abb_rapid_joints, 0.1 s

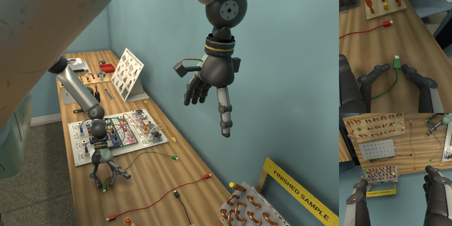R joints 141 20 -127 94 -72 46 65, 540 -147 522, 0 0 -100, 0 100 0, 126, tips 0 -75 145, 23 74 147, 0 74 147, -23 74 147. L joints 34 63 -90 102 -27 11 94, 292 174 20, -7 -70 -71, -96 25 -15, 25, tips 0 22 145, 23 -102 129, 0 -21 147, -23 -103 129. Torso joints 926. Base. Camera 262 -539 807, 34 78 -53, 93 -38 5
T_ROB_R: MoveAbsJ [140.8,19.9,-127.3,93.5,-71.8,45.7,65.2], vmax, fine, tool0;
T_ROB_R: g_MoveTo 126.1;
T_ROB_R: Set_thumb [0.0,-75.3,145.1];
T_ROB_R: Set_index [23.0,73.6,146.7];
T_ROB_R: Set_middle [0.0,73.6,146.7];
T_ROB_R: Set_ring [-23.0,73.6,146.7];
T_ROB_L: MoveAbsJ [34.1,63.4,-90.3,102.4,-27.2,11.3,93.7], vmax, fine, tool0;
T_ROB_L: g_MoveTo 25.1;
T_ROB_L: Set_thumb [0.0,22.3,144.9];
T_ROB_L: Set_index [23.0,-102.5,129.4];
T_ROB_L: Set_middle [0.0,-20.5,147.1];
T_ROB_L: Set_ring [-23.0,-102.5,129.3];
Set_torso [926.2];
Set_base [0.0,0.0,0.0];

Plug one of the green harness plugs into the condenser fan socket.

T_ROB_R: MoveAbsJ [140.8,19.8,-127.4,93.3,-71.8,45.8,65.1], vmax, fine, tool0;
T_ROB_L: MoveAbsJ [33.7,63.1,-90.4,101.8,-26.7,11.3,93.2], vmax, fine, tool0;
T_ROB_L: g_MoveTo 14.8;
T_ROB_L: Set_thumb [0.0,17.6,144.9];
T_ROB_L: Set_index [23.0,-102.4,129.6];
T_ROB_L: Set_middle [0.0,-15.3,146.1];
T_ROB_L: Set_ring [-23.0,-102.4,129.5];
Set_base [-0.1,0.1,0.0];
